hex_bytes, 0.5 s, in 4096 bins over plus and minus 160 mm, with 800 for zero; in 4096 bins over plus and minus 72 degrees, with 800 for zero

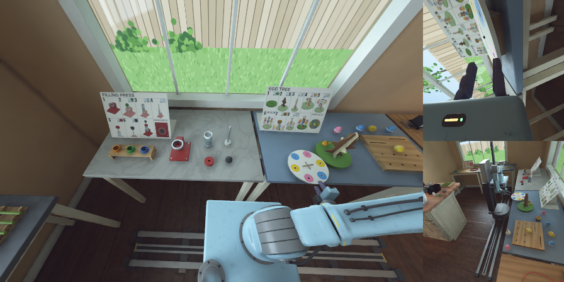R 539 717 245, 15 33 93, -6 94 -32, 30. Base. Head 2 53. Camera 776, 0 80 61, 100 0 0

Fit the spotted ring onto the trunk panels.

7CF8CDA2F8AD8007F593B800800800800800
